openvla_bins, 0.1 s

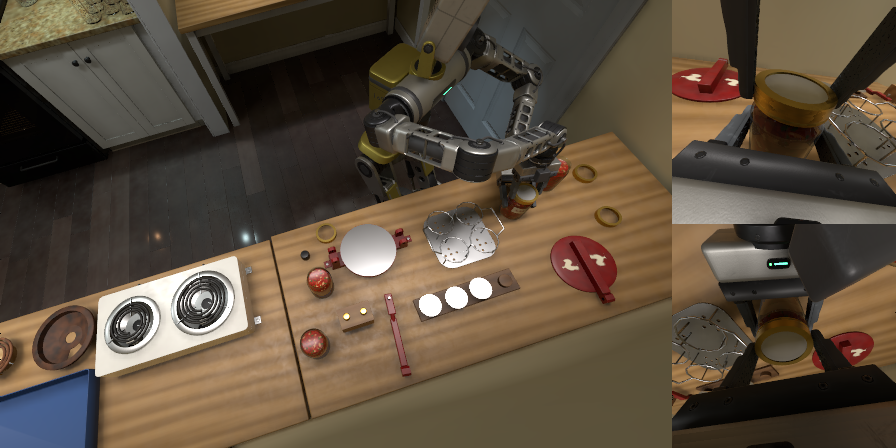R 602 -100 1004, 12 68 73, 99 -15 -3, 73. L 607 -67 1049, -4 97 -24, -99 -1 11, 77. Base. Camera 1030, -9 -44 -89

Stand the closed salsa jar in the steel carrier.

128 128 128 132 144 159 140 128 128 128 128 128 128 139 128 128 128
